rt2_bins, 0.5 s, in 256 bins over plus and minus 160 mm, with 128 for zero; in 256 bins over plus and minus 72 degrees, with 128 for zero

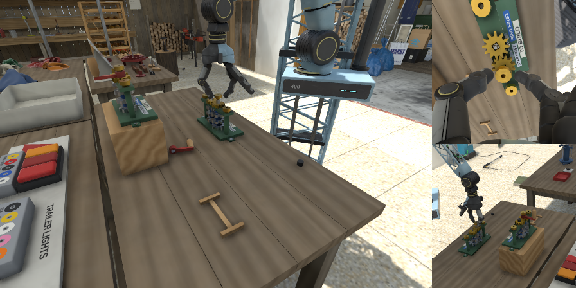R 406 -327 164, 0 0 -100, -48 88 0, 36, tips 0 -31 176, 30 124 157, 0 29 178, -30 121 160. Base. Camera 1179 -36 436, -79 -31 -52, -36 93 -2

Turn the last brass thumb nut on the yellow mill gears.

0 128 128 128 128 128 125 213 128 130 128 128 128 128 128 122 128 128 128 128 128 128 128
